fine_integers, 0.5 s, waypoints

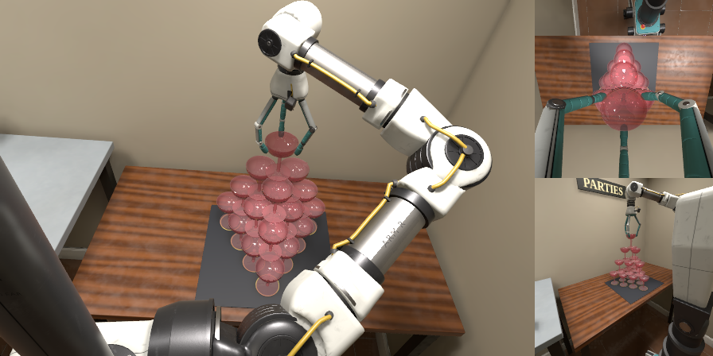R 537 -270 1189, 0 0 -100, 58 82 0, 74, tips 0 -44 199, 38 22 200, -37 22 200. Base. Camera -130 -147 1733, 71 -10 -70, -7 -99 7
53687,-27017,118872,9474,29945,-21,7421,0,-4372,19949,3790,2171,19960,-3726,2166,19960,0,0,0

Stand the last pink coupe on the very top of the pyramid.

53666,-26970,119084,9354,29983,25,7919,0,-4660,19957,4044,2294,19965,-4009,2285,19968,31,17,3
